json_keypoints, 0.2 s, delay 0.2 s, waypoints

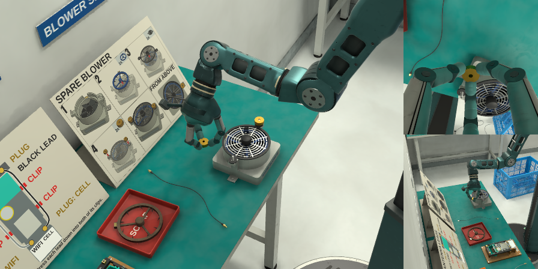R 413 224 116, 0 1 -100, 28 -96 -1, 20, tips 0 -18 152, 15 9 152, -17 10 152. Camera -400 712 1076, 61 -36 -70, -57 -82 -7
{"arm": {"points": [412.5, 223.0, 235.9, 407.4, 243.3, 116.0, 418.6, 204.9, 115.7], "thumb": [0.0, -17.5, 152.3], "index": [15.4, 8.9, 151.8], "middle": [-16.9, 9.8, 152.4]}}

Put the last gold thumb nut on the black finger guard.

{"arm": {"points": [373.4, 200.3, 240.9, 366.7, 211.6, 120.9, 380.1, 189.4, 120.8], "thumb": [0.0, -8.0, 148.3], "index": [4.8, 2.8, 146.6], "middle": [-4.3, 1.7, 146.3]}}
